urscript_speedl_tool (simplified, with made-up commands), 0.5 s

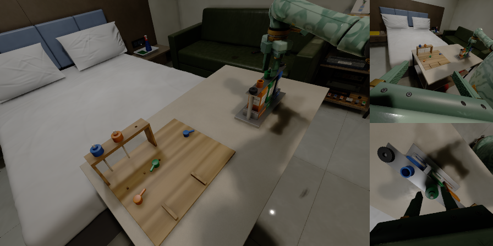R 297 330 629, 0 100 1, 20 1 -98, 46. L -18 84 -228, -25 35 90, 97 6 25, 110. Base. Camera 509, -8 67 74, 99 12 0

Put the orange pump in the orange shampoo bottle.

right: speedl(in_tool([0.000, 0.000, -0.007, 0.01, 0.00, -2.00]), a=5)
right: rq_move(149)
left: speedl(in_tool([0.000, 0.000, 0.000, 0.00, 0.00, 0.00]), a=5)
left: rq_move(0)
set_base([0.000, 0.000, 0.000])
